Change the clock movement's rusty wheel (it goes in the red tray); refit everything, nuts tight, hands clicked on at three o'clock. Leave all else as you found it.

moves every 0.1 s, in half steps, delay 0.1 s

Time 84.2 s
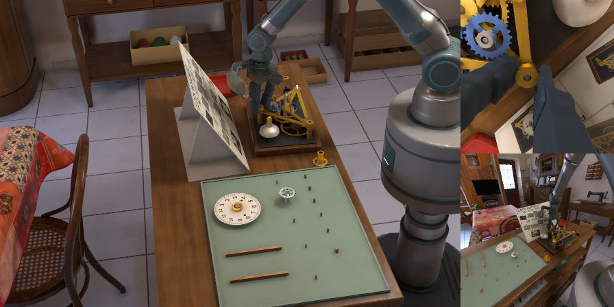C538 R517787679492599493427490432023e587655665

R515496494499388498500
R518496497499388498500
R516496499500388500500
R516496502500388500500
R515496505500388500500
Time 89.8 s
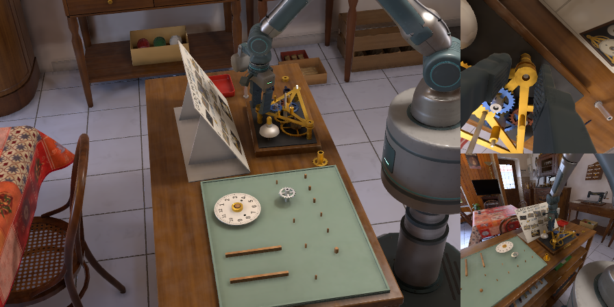C538 R518787684494599508449490585029e587655663

hold
R502500496499484497500
R499500493499456497500
R499500490498426499500
R498500486499404502500
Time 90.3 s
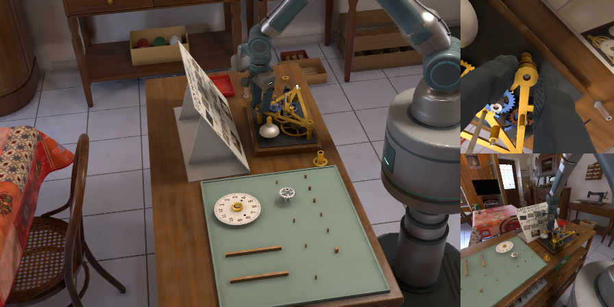C538 R517787683494599509440489579024e587655663

R500500486500392500500
R502500484500386500500
R505500485500386500500
R507500484500388500500
R508500486500388500500
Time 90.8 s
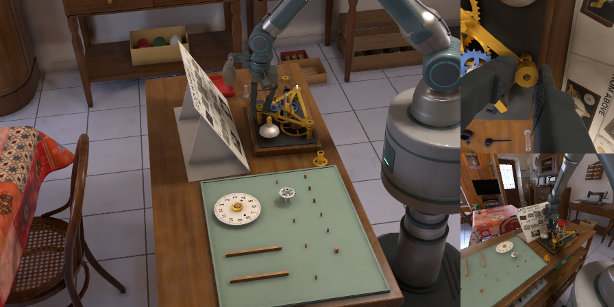C538 R516787680489599499401489487024e588655664

R511500486498386500500
R514500489498386499500
R514500491500386500500
R516500494500388500500
R516500496499388498500
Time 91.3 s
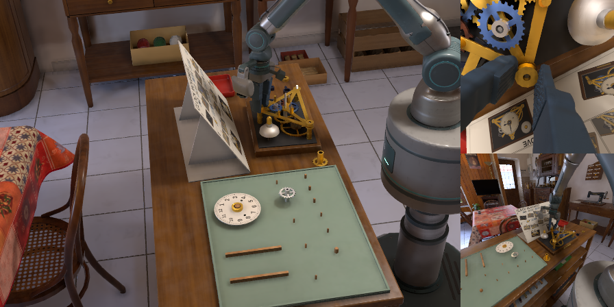C538 R518787678494599491452490413024e587656666

R516500499499386498500
R516500500500386500500
R514500503500386500500
R513500506500388500500
R511500509500388500500
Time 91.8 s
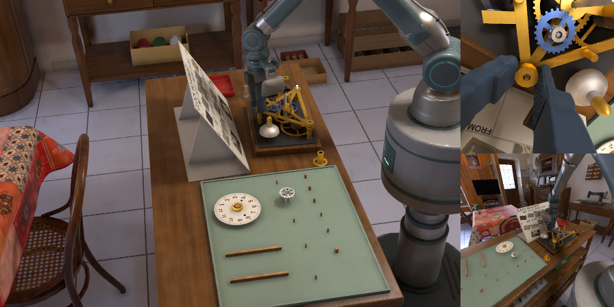C538 R521787678506599491558490419024e585658665

R508500509500386500500
R506500511500386500500
R505500511500386500500
R500500510500386500500
R498500510500388500500
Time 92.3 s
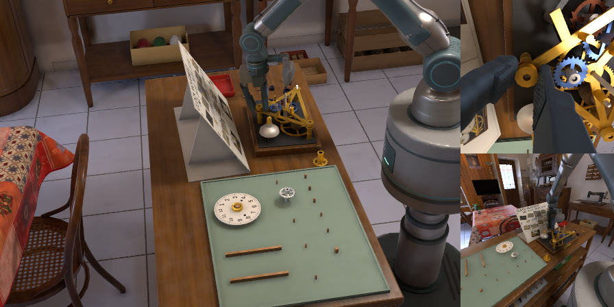C538 R523787681510599500599490508024e584658664

R497500508500396500500
R496500505502410501500
R496500502502438501500
R498500499500470500500
hold
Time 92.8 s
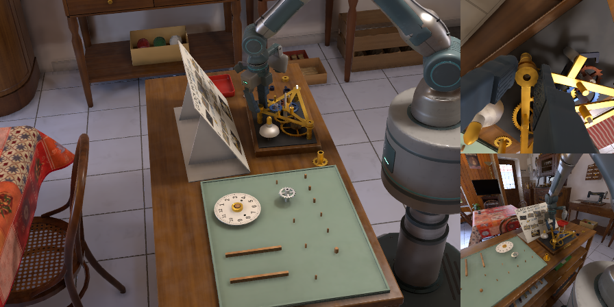C538 R522787683507599508567490574024e585657663

hold
R502500496500498500510
R502500496500498500507
hold
hold
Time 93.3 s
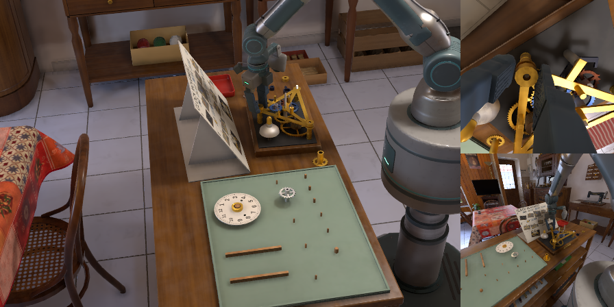C538 R522787683507599508565489575034e585657663

R502498496500504500500
R506494498500530500500
R512490495500560500500
R513492493500586500500
R509496487500602500500
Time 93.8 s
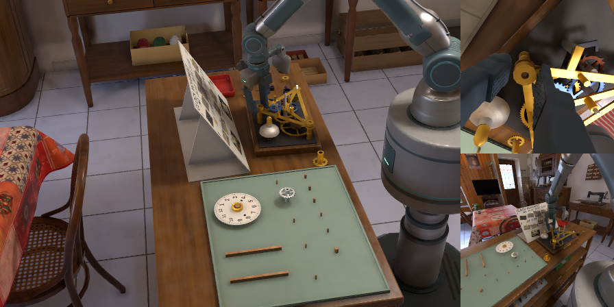C538 R523786682509599506585489552031e585657663

R505498485500610500500
R503496482500612500500
R499496482500612500500
R496498484500612500500
R492498486500610500500
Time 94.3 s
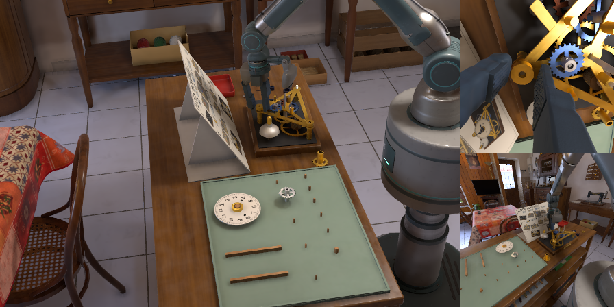C538 R523786678509599495584489447031e585657665

R490498488500610500500
R487496490500612500500
R487498494499612502500
R486498497499610502500
R486496499500610500500
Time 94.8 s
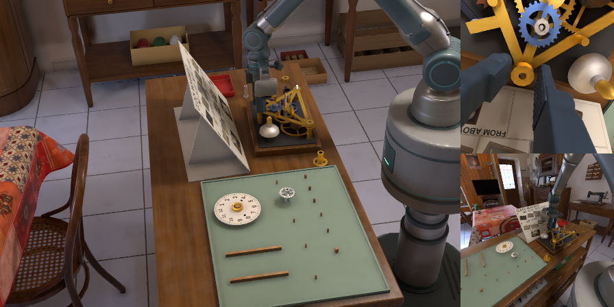C538 R520786676501599489508489401031e586656665

R486496502500612500500
R487498505500612500500
R489498510501612502500
R491498512503612500500
R494498513500610500500
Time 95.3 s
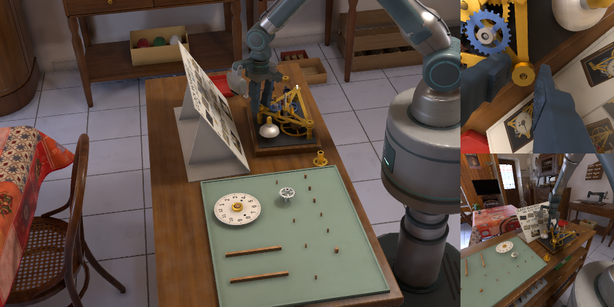C538 R516786678492599494419490442031e588655665

R497498514500610500500
R501496515502612501500
R504496515502612500500
R507496513500612500500
R510498512500610500500
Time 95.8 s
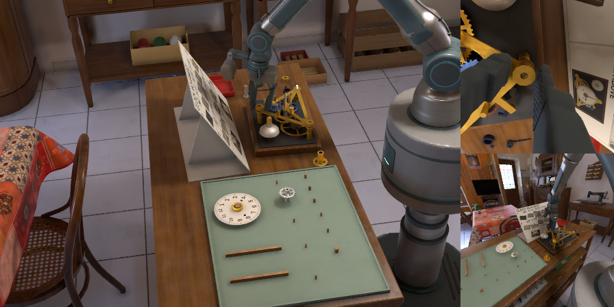C538 R516786682491600504413490548031e588655663

R513502507502596499500
R514504501503576500469
R508502499502544501500
R506500499500516500500
hold
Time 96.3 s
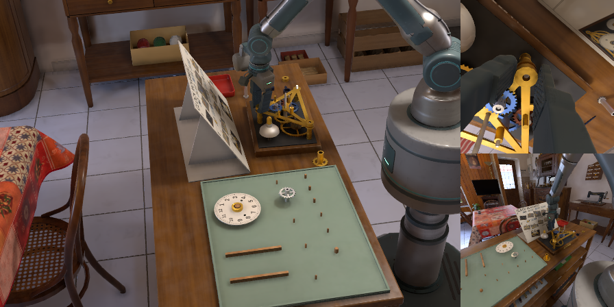C538 R518787683495599509452489587025e587655663

R504500497500494500500
R503500495500470500500
R500500491498440499500
R499500490498414499500
R500500487500396500500
